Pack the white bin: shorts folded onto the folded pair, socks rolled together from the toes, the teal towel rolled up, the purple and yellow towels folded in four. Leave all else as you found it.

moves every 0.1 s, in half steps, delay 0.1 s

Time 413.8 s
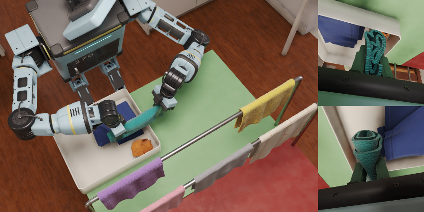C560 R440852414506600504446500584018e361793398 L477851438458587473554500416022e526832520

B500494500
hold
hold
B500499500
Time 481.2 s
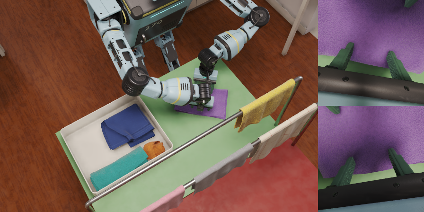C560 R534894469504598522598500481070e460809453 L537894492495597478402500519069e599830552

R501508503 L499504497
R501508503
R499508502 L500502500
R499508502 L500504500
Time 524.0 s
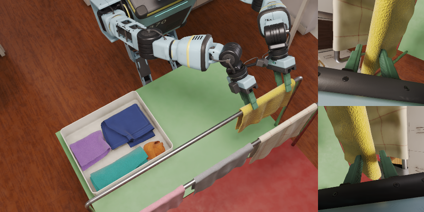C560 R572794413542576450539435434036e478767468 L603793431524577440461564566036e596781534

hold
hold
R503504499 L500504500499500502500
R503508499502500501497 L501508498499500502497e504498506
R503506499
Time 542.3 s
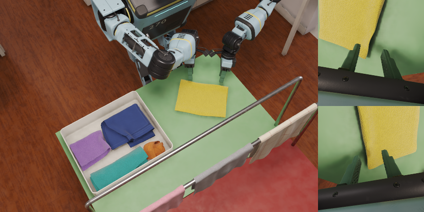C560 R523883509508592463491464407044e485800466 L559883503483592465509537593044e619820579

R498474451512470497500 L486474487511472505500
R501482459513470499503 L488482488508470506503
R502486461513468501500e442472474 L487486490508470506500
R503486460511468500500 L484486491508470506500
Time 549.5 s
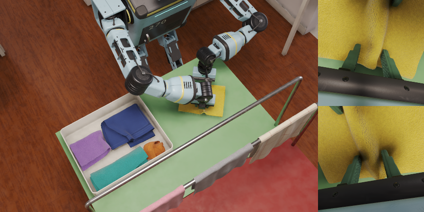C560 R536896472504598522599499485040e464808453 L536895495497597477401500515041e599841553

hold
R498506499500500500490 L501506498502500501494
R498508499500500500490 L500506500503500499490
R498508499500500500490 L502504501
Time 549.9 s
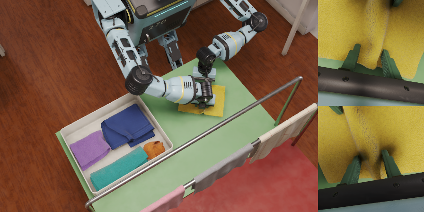C560 R536896472504598522599499486044e464808453 L536895495497597478401500515038e599841553

R498506499499500502503 L502506501500500500503
R498508499499500502495 L502506501500500500496
R500508500502500501490
R498506499502500501500
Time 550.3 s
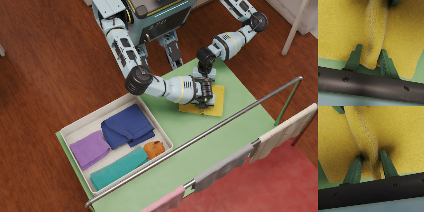C560 R536896472504598521599499486036e464808453 L536895495497597478401500515036e599841553

R498508499499500502503
R498508499499500502495 L500506500500500500490
R498508499500500500490 L502506501500500500490
R498508499500500500497 L502506501502500501503
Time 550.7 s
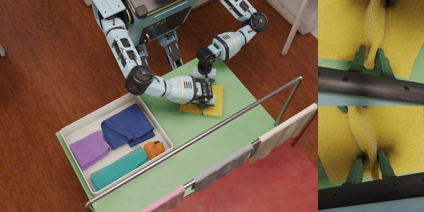C560 R536896472503598521599500486027e464808453 L536895495497597477401501515021e599841553

R498506499502500501503
R498508499502500501491 L502506501501500498490
R498508499500500500490 L502506501501500498490
hold
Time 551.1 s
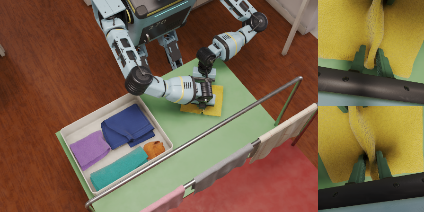C560 R536896472504597522599499486017e464809453 L536895495497597478401501515017e599841553

R498508499499500502503
R498508499499500502492 L500506500500500500492
R498508499500500500491 L500506500500500500492
R498508499500500500491 L500506500502500501494
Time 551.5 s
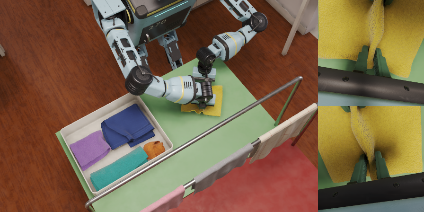C560 R536896472504598521599499486017e464809453 L536895495497597477401501515012e599841553

R498508499501500503494 L500506500502500501494
R498508499501500503495 L500506500500500500495
R498508499500500500495 L500506500500498500495
R496506498500500500495 L500506500502498501495
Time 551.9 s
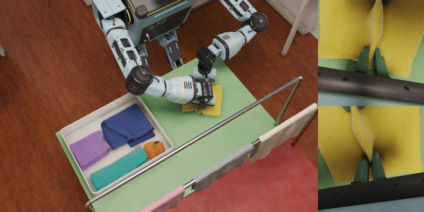C560 R536896472503598522599500486009e464809453 L536895495497597477401501515010e599841553

R496508498 L500506500502500501500
R498508499
hold
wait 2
R498496499 L499496502
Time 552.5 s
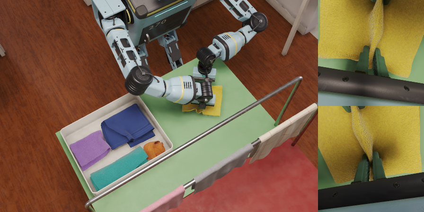C560 R536896472504598522599499486009e464809453 L536895495497597478401501515010e599841553

R496482498 L499482502
R496464498 L500466500
R499448497 L500454500
R498444499502506501500e490462493 L500448500500506500500
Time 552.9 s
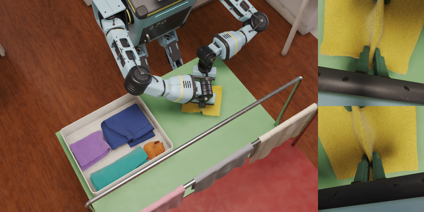C560 R535892472503598522599500486008e462806452 L536891495497597478401500515010e600840552

R495446498501512503500 L501446498500510500500
R492446499499514502500 L502446496502512501500
R491446500500514500500 L502448496502514501500
R489446500500514500500 L502446495500514500500e509464489
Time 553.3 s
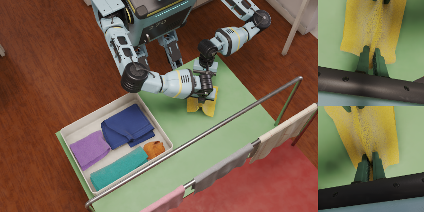C560 R534879472504598522598500479008e459798451 L536879495496597478402500521010e602834550

R489446500500512500500 L502446495500512500500
R487446499500514500500 L503446493502512501500
R485450500502516501500 L503448493502516501500
R482448496500518500500e473464497 L502448490500520500500
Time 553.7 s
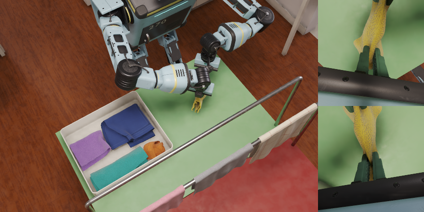C560 R532867472507598521595500469008e454791450 L537867493493598479405500530009e603827547

R478452495500522500500e470462498 L499452488500522500500
R472454494500526500500 L494454484500524500500
R468458492500528500500 L489458480500528500500
R465460491502530501500 L484460477500528500500
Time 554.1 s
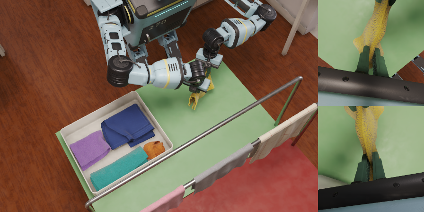C560 R527856470510598519589500455008e446783449 L537856491490598480411500546009e604820544

R463464490502530501500 L483462475500528500500
R463466490500528500500 L483464475500528500500
R465466491499528502500 L481466474500528500500
R464464488499528502500e456472506 L480466471500528500500
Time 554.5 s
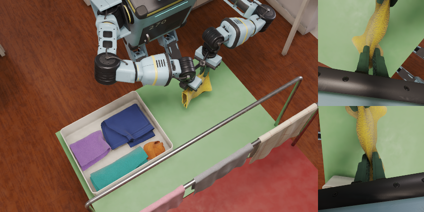C560 R519848468515597517577500436008e435778448 L533847485486597483423500564009e600815538

R462466487500528500500e451476506 L478466470500528500500
R460468486500528500500e446482509 L475468467500528500500
R461470485500528500500e448484509 L474470466500526500500
R468476488502524501500e461488509 L477478474500522500500
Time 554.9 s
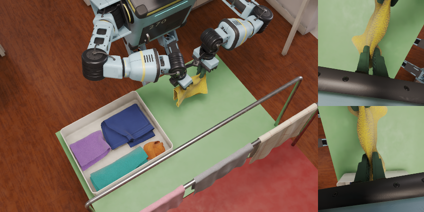C560 R511840465518598513562500422008e424773450 L528840479483598486439500579009e595810532

R478482490500516500500 L483482479499516502500
R488494497499508502500 L493494490
L499498497500504500500
R500500500502502501500
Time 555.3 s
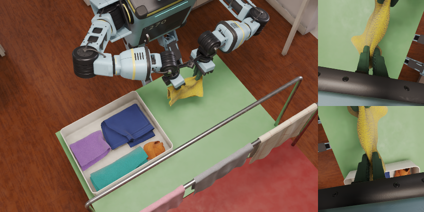C560 R505836463519598511552500414008e418772452 L524836474480597489448499586009e590808528

L500500500
hold
hold
hold
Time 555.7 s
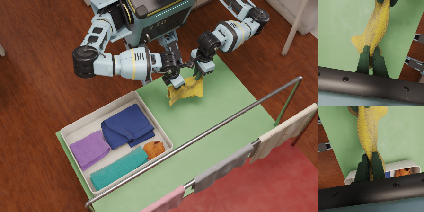C560 R505836463519597512551500414008e418772451 L524836474480597489449500586009e590808527

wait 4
B500498500
B500494500
B500491500
B499489500
B499486500
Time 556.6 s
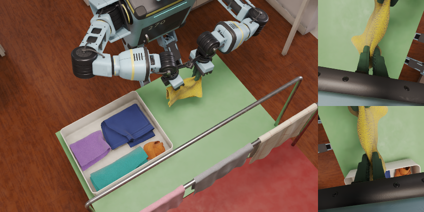C560 R503836462519598512551500414008e416772450 L523836473480597489449500586009e588808526

B499483500
B499481500
B499478500
B499476500
